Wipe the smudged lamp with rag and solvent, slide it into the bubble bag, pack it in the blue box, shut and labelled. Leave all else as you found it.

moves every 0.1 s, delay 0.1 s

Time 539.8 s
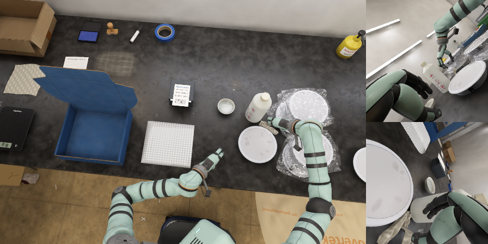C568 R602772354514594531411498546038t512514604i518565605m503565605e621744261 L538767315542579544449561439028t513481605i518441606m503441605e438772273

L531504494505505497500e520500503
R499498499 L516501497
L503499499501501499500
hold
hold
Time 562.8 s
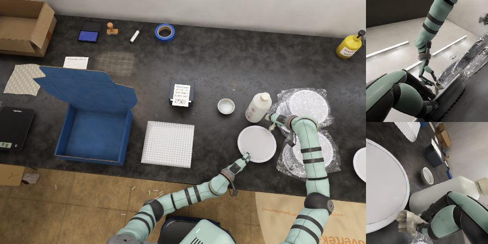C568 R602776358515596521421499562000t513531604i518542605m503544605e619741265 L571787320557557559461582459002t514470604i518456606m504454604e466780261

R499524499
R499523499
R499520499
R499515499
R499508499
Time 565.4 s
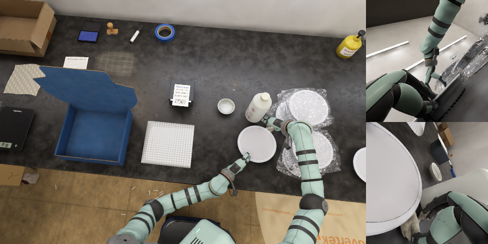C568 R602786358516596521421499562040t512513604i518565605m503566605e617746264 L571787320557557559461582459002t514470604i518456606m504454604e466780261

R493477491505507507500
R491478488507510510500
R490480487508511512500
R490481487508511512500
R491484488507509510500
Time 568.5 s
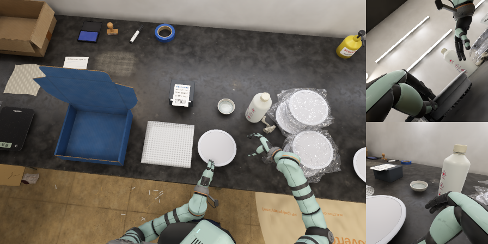C568 R572777331437577506511500599071t512498604i518581606m503581605e623763237 L529785312523557579484582445002t512470604i518456606m504455604e448790234

R491508498
hold
hold
hold
R494500500500500502500 L494499500
R487502501501500504500 L488499500
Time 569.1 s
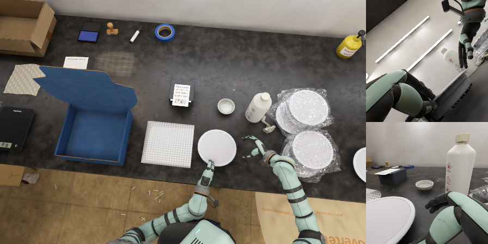C568 R567782330427567508511500599071t512498604i518581606m503581605e620767235 L529785312523557579484582445002t512470604i518456606m504455604e448790234

R483504501501500505500 L484499500
R481505501501500505500 L482499500
R480505501501500505500 L482499501
R480505501500500506500 L482500502
R480505501500500506500 L482500502
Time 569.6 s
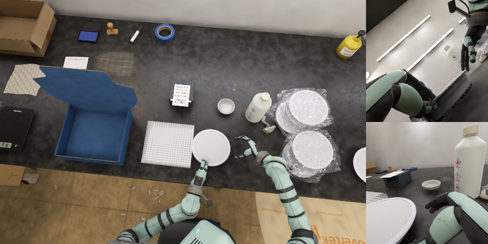C568 R558785331421560509511500599071t512498604i518581606m503581605e614772235 L521785312523557579484582445002t512470604i518456606m504455604e441790232

R480504501501500506500e482511501 L482500501t508467482e484497500
R480505501501500506500 L482501501
R480505502501500505500 L484501501
R483504501501500505500 L491502500
R487502501501501504500 L497503500
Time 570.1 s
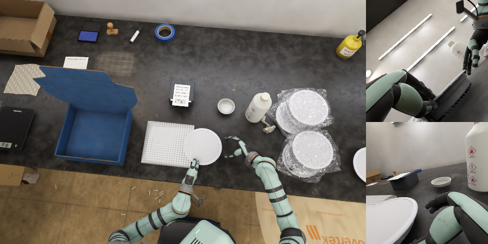C568 R548788332415551509510500599071t512498604i518581606m503581605e605777236 L512786313523557579484582445002t513470604i518456606m504455604e432788231

R493501500
L500501499
hold
R499498499
Lt506474488i498518491m500507496
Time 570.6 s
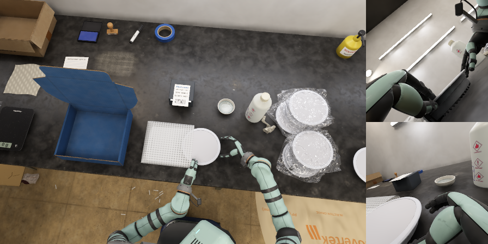C568 R543790333413548510511500599071t512498604i518581606m503581605e602779236 L511787313523557579484582446002t513470605i518456606m504455604e432788231

R498499500500500502500 Lt502491497i499506498m500503499
R496499500500500503500 Lt500501500i500499500m500499500
R495500500500500503500 Lt500501500i500499500
R495500501500500503500 L499499498t500501499i500499499m500497500
R495499501501500503500 L499498493t500502499i500498499m500497500
R496499500501500502500 L499498487t500505500i500493500m500494501
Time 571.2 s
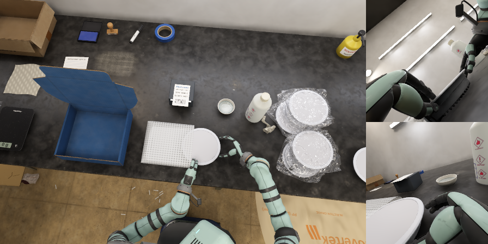C568 R541790333410543510511501599071t512498604i518581606m503581605e601780236 L511787313523557579484582445007t512473605i518454606m504453604e432788231

L499496482t500509500i500484499m500489501
R499499499500500501500 L498492481499500500500t500513501i500483500m500485501
L494482486494500498500t500515500i500483499m500482500e497499492
L489473493488500495500t500517500i500484500m500481500e498500497
L485469498485500494500t501517500i500484500m500482500e501500502
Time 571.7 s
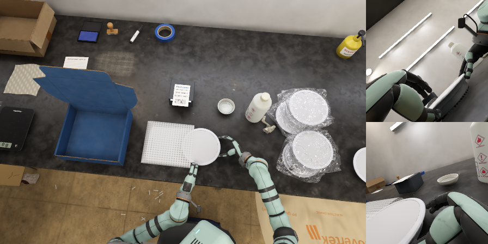C568 R540790333409541510511500599071t512498604i518581606m503581605e600780236 L510783305524561576485580441038t512486605i518435605m504436605e430788225

L483470501485500495500t501511500m500489500e503501506
L477475507485500497500m500496500e501499512
L471481514485500498500e496498518
L464489521484500499500e488494523
L458496527484500500500e479490527
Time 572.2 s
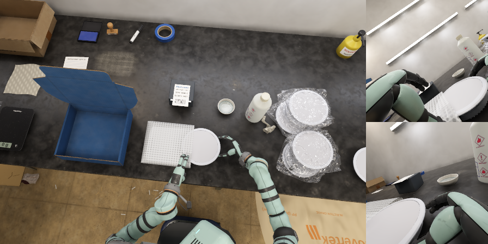C568 R540790334409541510511500599071t512498604i518581606m503581605e600780236 L500771307529576558491562422070t513502605i518419605m504420605e429787229

L456498530484501500500e474485529
R499498499 L456498530484501500500e472481530
L456498530484500500500e470477529
L456499530484500500500
L456498530484500500500
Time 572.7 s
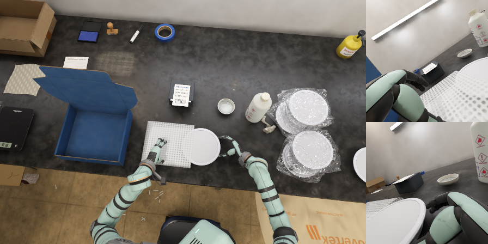C568 R540790334409541510511500599071t512498604i518581605m503581605e600780236 L474770324530591529490533406070t513502605i518419605m504420605e414778245

L456499530484500500500
L459503528484501500500
L466508524485501500500e491480520
L478515516491500500500
R499498499 L488521508
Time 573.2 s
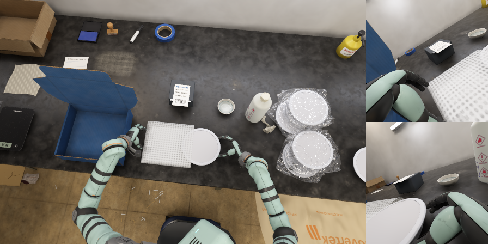C568 R540790334409541510511500599071t512498604i518581605m503581605e600780236 L452771338531595502489505401070t513502605i518419605m504420605e403763257

R493498499500500501500 L496527502
R486498500500500502500 L500530499
R480499501501500502500 L501527499
R476499501501500503500t501500500 L502522499
R475499501500500503500 L502512499
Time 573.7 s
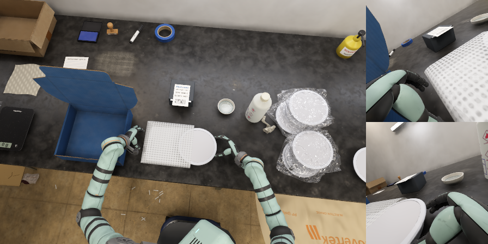C568 R536790334409539510511500599071t512498604i518581605m503581605e596781237 L447786341531595496489500401070t513502605i518419605m504420605e406768254

R475499501500500503500
R475498501501500503500
R476498501501500503500
R476499501500500503500 L500498499
R476499502
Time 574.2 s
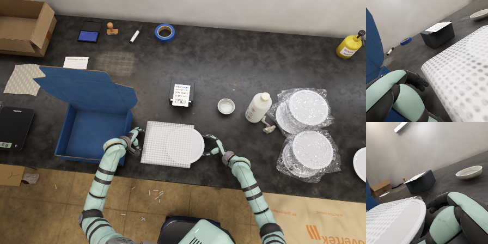C568 R520790335406533510510500599071t513498604i518581605m503581605e587783240 L448791341531595497489500401070t513502605i518419605m504420605e407770253

R476498502e489498509
R476498501e493496511
R477498501e493496511
R478498502e492496511
R481498502e494496511
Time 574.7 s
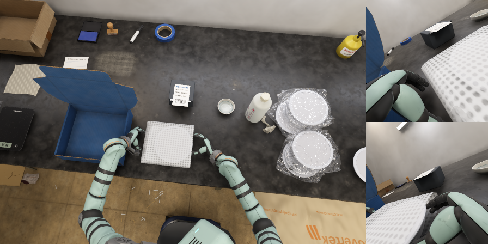C568 R506790337406532510511501599071t513498604i518581605m503581605e580783244 L448791341531595497489500401070t513502605i518419605m504420605e407770253

R485499500e496496509
R492498499e498497505
hold
hold
hold
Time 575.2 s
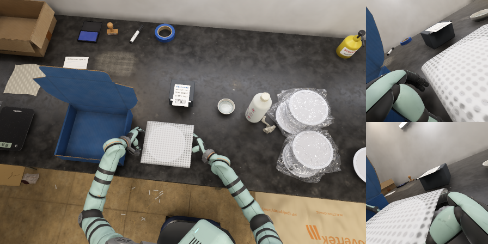C568 R499790337406532510511501599071t513498604i518581605m503581605e578781248 L448791341531595497489500401070t513502605i518419605m504420605e407770253

hold
Ri500499500
R502498499501500501500 L502498498
hold
R501499499500500500500
R501499499
hold
R502498498i500501500
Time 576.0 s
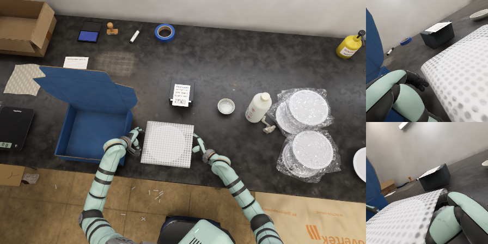C568 R500790337406531510511500599070t513498604i518580605m503581605e578781248 L448791341531595497489500401070t513502605i518419605m504420605e407770253

R510497497
R520497497
R526496496
R528494496500500499500
R519489496499500493500
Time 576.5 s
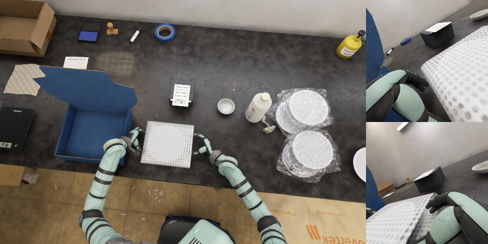C568 R509789336406532510511500599071t513498604i518581605m503581605e585781246 L448791341531595497489500401070t513502605i518419605m504420605e407770253

R508483498499499487500
R502480499498500484500 L500498499
R500479500498500482500
R498480500498500482500
R498482499498500482500 L501497499
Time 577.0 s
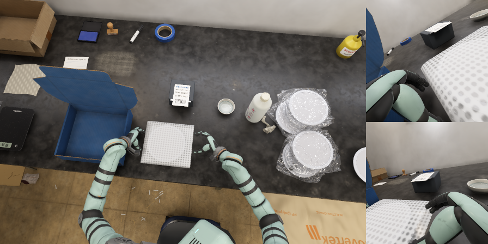C568 R513781336418557509511500599071t513498604i518581605m503581605e587779249 L448791341531595497489500401070t513502605i518419605m504420605e407770253

R497484498498500482500 L500492499e502501503
R495486498498500482500 L500487499
R493490499498500483500 L500482499
R492493499498499483500 L500479499
R490496498498499482500 L501479499
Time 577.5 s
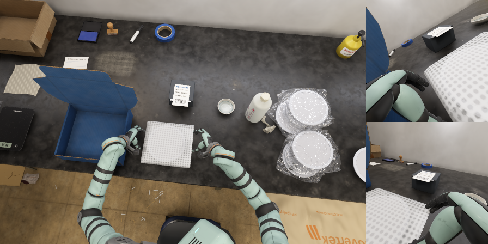C568 R510776336441581506511500599071t513498604i518581605m503581605e583773260 L448785341531595497489500401070t513502605i518419605m504420605e406769254

R490498497498500482500e487482521 L503481498
R490500497498500482500e491478523 L508485497500500502500
R491503498498500483500e491478522 L513489496500500504500
R492509499499500488500e494484515 L513500497500500504500
R494514499500500493500e496492507 L509511498
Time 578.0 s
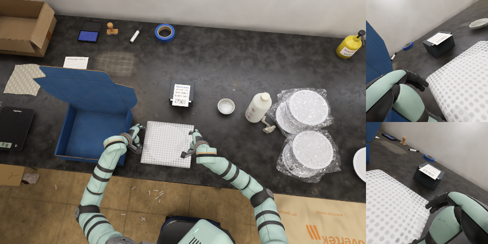C568 R505778335471596503511500599071t513498604i518581605m503581605e576763272 L451778340527596497489500401070t513502605i518419605m504420605e405765258

R496520498 L506518498
R498523498 L503523498
R499521499 L502521498
R499517499 L502516499
R500509499 L502510499t499500500
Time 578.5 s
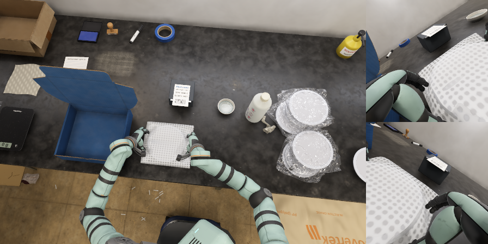C568 R503789335475597503511500599071t513498604i518581605m503581605e575763272 L453789340526596497489500401070t513502605i518419605m504420605e408769255

Ri500499500 L501505499500500501500
R501500500 Li500501500
Lm499500500
L502503499i499501500
Lt499499499i499501500m499499500
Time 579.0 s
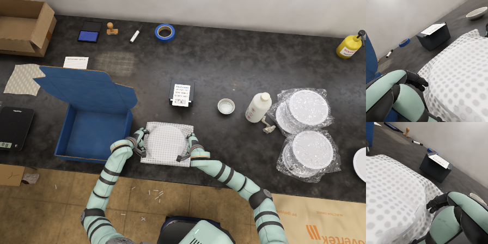C568 R503791335475597503511500599071t513498604i518581605m503581605e575764271 L453790340526597498489500401071t513503605i518419605m504420605e409770255

R498498500 L504502498
R493499501t499501501 L508502498
R491499501 L511501498i500502501
R491498500 L511501498t501500501
R494493499t501500500 L509497498i501502501
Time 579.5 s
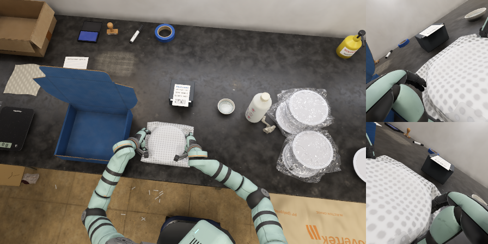C568 R501791335475597503511500599070t511498605i517581605m503581605e572763271 L456790340526597498490501401070t511502604i516419605m503419605e410771255

R496485499i502498500m500499500 L506489498t503500501
R497477499t503506501i502494501m500497500e500487510 L504479499i503501500e500495509
R499470498t503512501i502491501m500495500e506477517 L504471498t505500500
R503468497t504513501i501491501m500495500e509477516 L508468497t506499500
R508470496t504508501i501494501m500497500e508485510 L513470496i504502501
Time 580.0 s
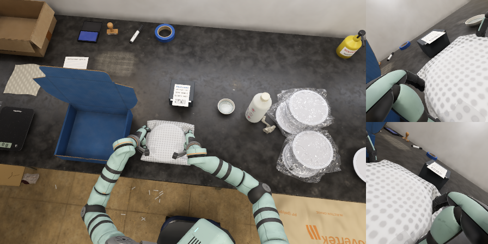C568 R500781336475597504511499599063t508502605i516577605m503577605e573758275 L457781340525597497490500401071t510503604i515419605m503419605e409769258

R516474495t505504500i501497500 L520474494t505499501
R525479493499500500500t505501500i501500500 L528478492
R532483491t505500500 L536481491i505504501
R537485491m500499500 L541483490i505504501
R539486490t505501500 L542485489t499496500i502504501m500502500e522499520
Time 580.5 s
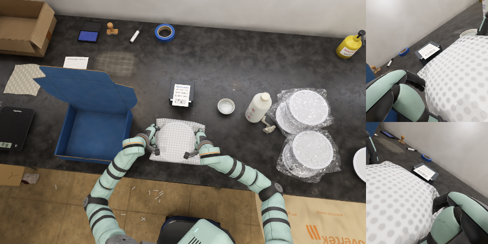C568 R513770332475597503511500599060t507502604i517574606m503575605e583755276 L471770337525597497490500400071t515502605i517418605m503419605e412764267

R539486490t505501500 L543485489t499490501i501507501m500504500e525500520
R539487490 L543485489t499484500i500511501m500506500e526498520
R540486490 L542485489t500488500e527496520
R537487491t505502501 L539486489t500495500i502507501e526495518
R530490492 L533488490i502506500m500503500e524496514
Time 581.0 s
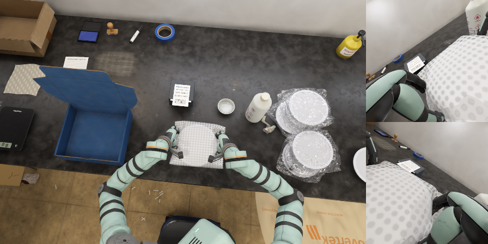C568 R535764328474597503511499599061t507501604i517573606m503574605e601755270 L493764332525597497490500400052t513488605i515424606m503425605e425763278

R520492495 L523491493t500502500i502505500
R508495497 Lt500503499i502503499
Rt506503501 L503497497t500504499
Lt500502499
Li502503500m500502500
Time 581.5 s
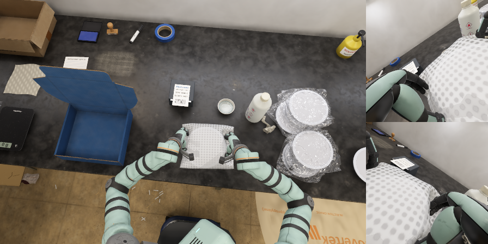C568 R542761326475597503511500599060t510501604i517573606m503574605e608753266 L501761330525597497490500401053t513492605i517427605m503427605e432762282

Rt501498500i500505499m500504500 Lt500506500i501496500m500496500
Rt501496500i500507499m500506500 L500498499t500510500i500492500m500492500
hold
R500499499m500503500 Li500496500
Rt500499500
